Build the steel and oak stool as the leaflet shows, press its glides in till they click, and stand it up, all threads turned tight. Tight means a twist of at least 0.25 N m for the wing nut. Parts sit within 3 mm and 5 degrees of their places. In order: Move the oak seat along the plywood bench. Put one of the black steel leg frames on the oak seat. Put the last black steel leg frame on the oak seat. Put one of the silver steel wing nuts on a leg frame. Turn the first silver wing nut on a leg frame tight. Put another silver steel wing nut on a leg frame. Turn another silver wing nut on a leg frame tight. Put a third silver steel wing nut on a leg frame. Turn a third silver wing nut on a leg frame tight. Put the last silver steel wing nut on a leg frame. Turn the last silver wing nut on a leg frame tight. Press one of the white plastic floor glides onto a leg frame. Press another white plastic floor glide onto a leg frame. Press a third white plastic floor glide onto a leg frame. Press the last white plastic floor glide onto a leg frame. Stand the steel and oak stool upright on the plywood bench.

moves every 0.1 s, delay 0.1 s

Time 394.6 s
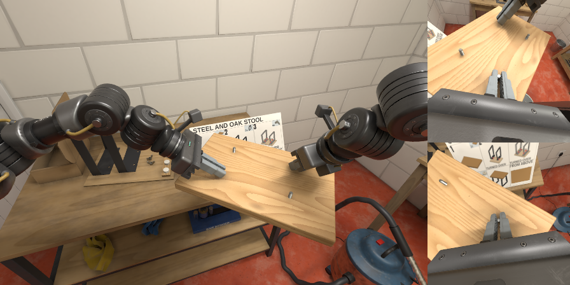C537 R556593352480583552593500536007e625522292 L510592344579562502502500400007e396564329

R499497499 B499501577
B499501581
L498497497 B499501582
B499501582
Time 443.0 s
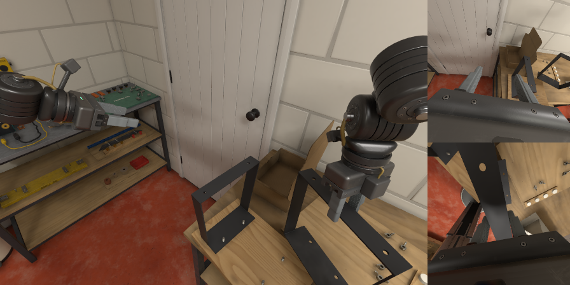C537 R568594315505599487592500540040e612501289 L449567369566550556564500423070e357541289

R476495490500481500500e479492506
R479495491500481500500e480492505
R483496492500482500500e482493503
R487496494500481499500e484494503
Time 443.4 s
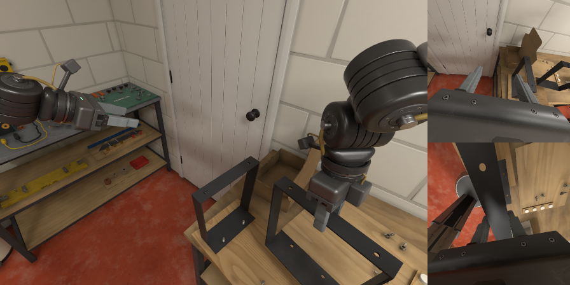C537 R559594311508599489577501564040e604499292 L449567369566550556564500423070e358541289

R491496496501481499500e487494501
R494496498500482500500e490494500
R497496498500482500500e493495499
R499496499500482500500e494496499
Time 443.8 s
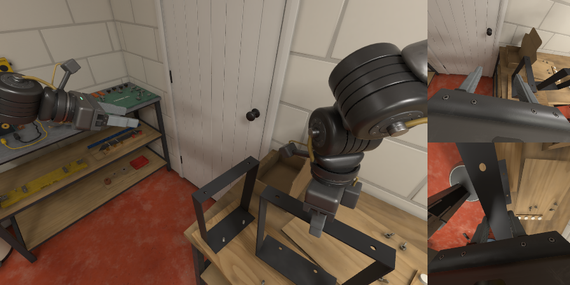C537 R557595310511599492555501583040e600498292 L449567369566550556564500423070e358541289

R500497500501481499500e495496498
R500497500500482500500e496496498
R500496499500482500500
R500496499500481500500
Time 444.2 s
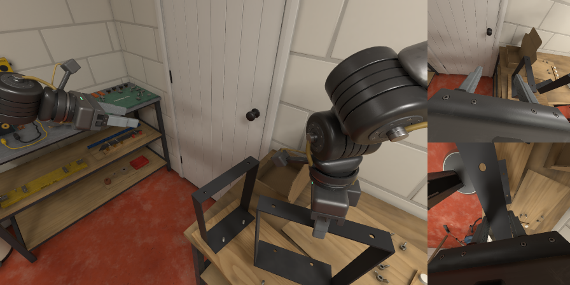C537 R557595310513599495529501596040e599497292 L449567369566550556564500423070e358541289

R500496500501482499500e497496498
R500496499500482499500e496496498
R499497500500481500500e498496497
R499497500500481500500
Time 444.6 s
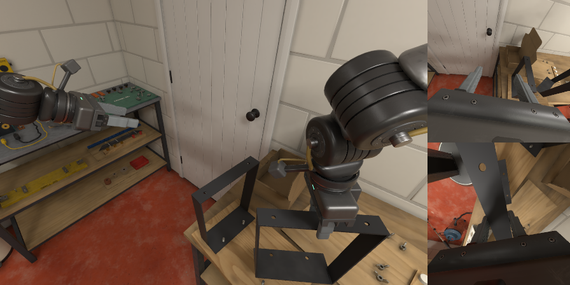C537 R557596311514599500500500600040e598496292 L449568369566550556564500423070e357541289

R499496500501482500500
R500496499501482500500e500497496
R499496499500482500500e500497497
R500496499500482500500e500497496
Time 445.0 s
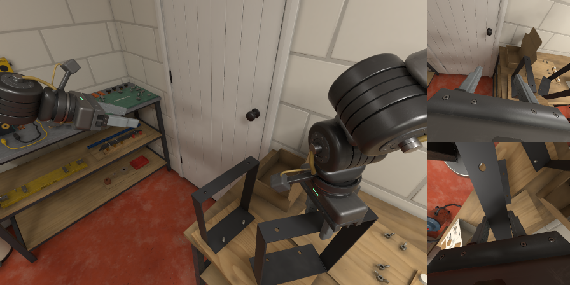C537 R557596311513599504472500596040e599496292 L449567369566550556564500423070e357541289

R499496500500482500500e501497497
R499497500500481500500e502498497
R499498499500481500500
R499502499501484500500
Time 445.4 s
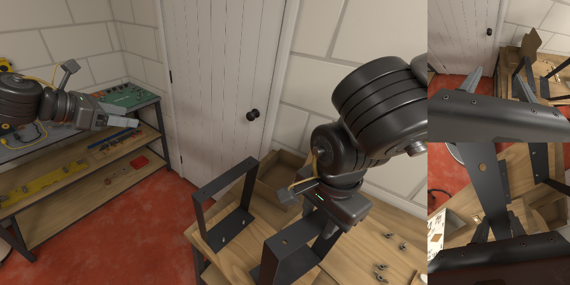C537 R557597311512599507445500584040e600496291 L449567369566550556564500423070e358541289

R499505499500487500500
R499503499500492500500
Re500500499
R500496499e499498498
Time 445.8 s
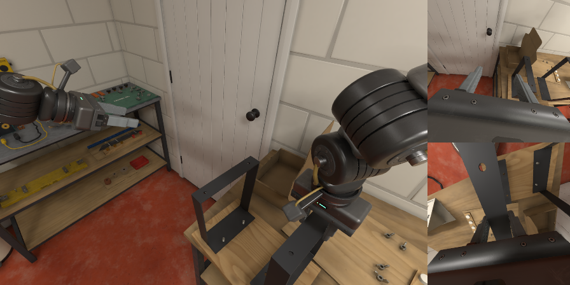C537 R556600311511599509435500576040e600498293 L449567369566550556564500423070e357541288

Re499497497
hold
R499497498500499500500
R499505499
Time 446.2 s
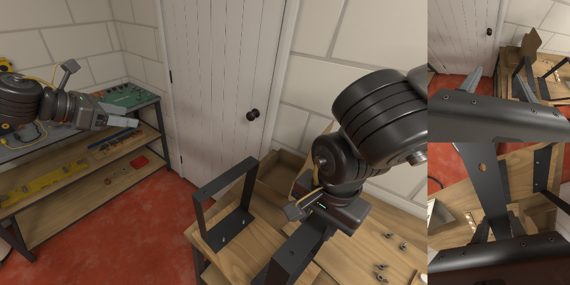C537 R557600311511599509435500576040e600498293 L449567369566550556564500423070e358541289

R499514499
R500510499
hold
R499495499
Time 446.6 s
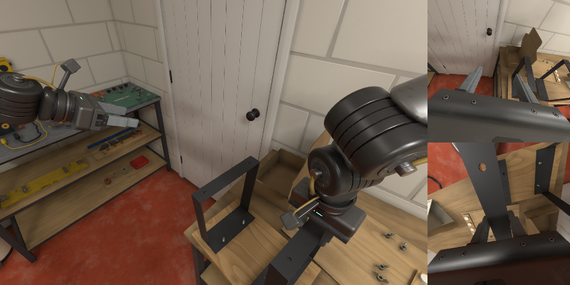C537 R557605311511599508434501575040e599502295 L449567369566550556564500423070e357541288

R499495498
hold
hold
hold
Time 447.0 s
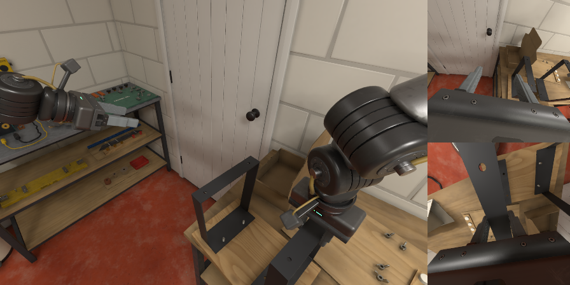C537 R557605311511599509434501575040e599502296 L449567369566550556564500423070e358541289

hold
hold
R500495498
R501495499
R501496499
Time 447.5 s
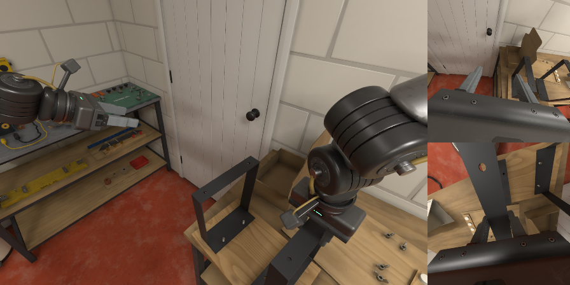C537 R557605311511599509434500575040e600502296 L449567369566550556564500423070e358541289

R500496499501500500500
hold
hold
R499496499
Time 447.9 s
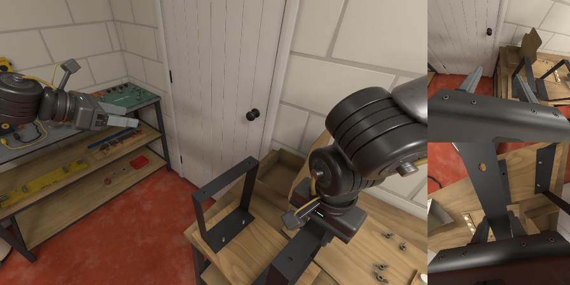C537 R557605311511599509434500575040e600502296 L449567369566550556564500423070e357541289

R499499500e498500500
R499501500e498501501
R499501500e498502502
R498501500e499502502
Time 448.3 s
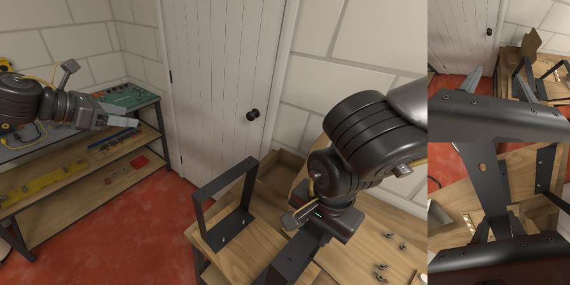C537 R557607312511599509434500575040e599503297 L449567369566550556564500423070e357541289

R498501499e499502502
R499500499e499500500
R500500498e499501500
R500500499e499501500
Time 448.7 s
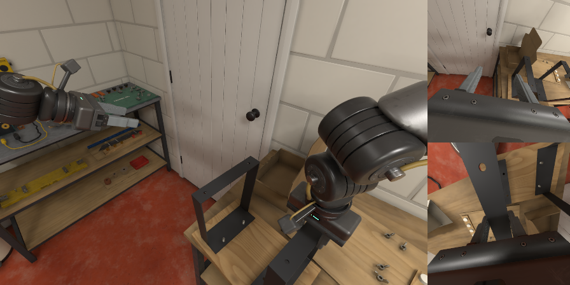C537 R557609312511599509434500575040e599505298 L449567369566550556564500423070e358541289

R499501499e499502501
R499501499500500501500e499501500
R499500498e499501500
R500500499e499501500
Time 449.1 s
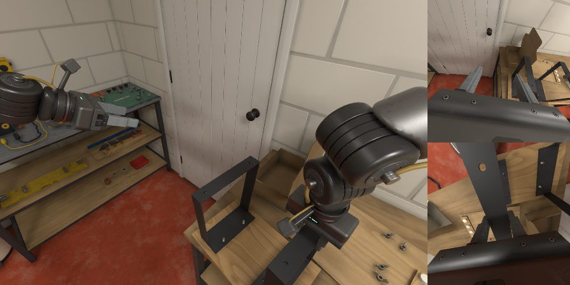C537 R556611312510599509434500575040e599506299 L449567369566550556564500423070e358541288

R500500499e498503501
R499501499e499502501
R499501499e498503501
R499501499e499502501
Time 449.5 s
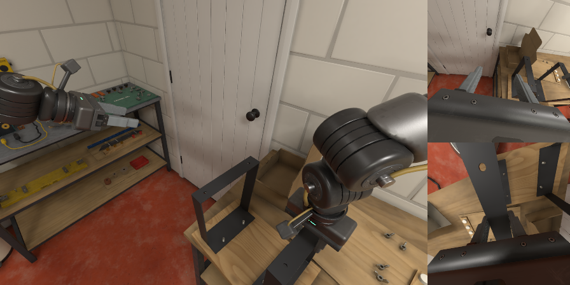C537 R556614312510599509434500575040e598508301 L449567369566550556564500423070e357541289

R500500499e499502500
R500500499e499502500
R500500499e498502500
R499500499e498502501
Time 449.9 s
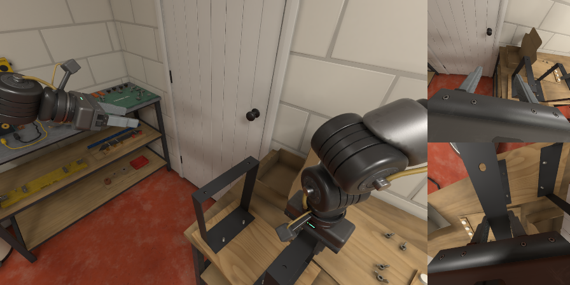C537 R557616312510599509434500575040e598510302 L449567369566550556564500423070e357541289

R499495499
R499495499
hold
hold
